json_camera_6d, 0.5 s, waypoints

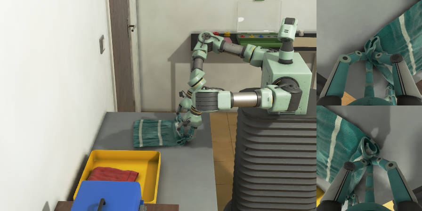R 130 83 2203, -28 85 44, 96 26 10, 5, tips 0 -7 148, 9 8 148, -9 7 147. L 136 162 2048, -29 86 43, -96 -26 -12, 7, tips 0 14 143, 9 -5 142, -10 -5 142. Base. Camera 1891, -2 -89 -45
{"right": {"position": [0.130, 0.083, 2.203], "rotation": [0.031, -0.447, 0.894, 0.959, 0.265, 0.099], "gripper": 0.005, "thumb": [0.000, -0.007, 0.148], "index": [0.009, 0.008, 0.148], "middle": [-0.009, 0.007, 0.147]}, "left": {"position": [0.136, 0.162, 2.048], "rotation": [-0.011, 0.446, -0.895, -0.958, -0.262, -0.119], "gripper": 0.007, "thumb": [0.000, 0.014, 0.143], "index": [0.009, -0.005, 0.142], "middle": [-0.010, -0.005, 0.142]}, "base": [0.000, 0.000, 0.000]}

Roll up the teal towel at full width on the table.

{"right": {"position": [0.134, 0.074, 2.200], "rotation": [0.034, -0.450, 0.893, 0.983, 0.175, 0.051], "gripper": 0.040, "thumb": [0.000, 0.026, 0.124], "index": [-0.026, -0.015, 0.114], "middle": [0.026, -0.015, 0.114]}, "left": {"position": [0.137, 0.154, 2.043], "rotation": [-0.017, 0.450, -0.893, -0.984, -0.163, -0.064], "gripper": 0.013, "thumb": [0.000, -0.008, 0.129], "index": [-0.015, 0.009, 0.122], "middle": [0.015, 0.009, 0.123]}, "base": [0.000, 0.000, 0.000]}
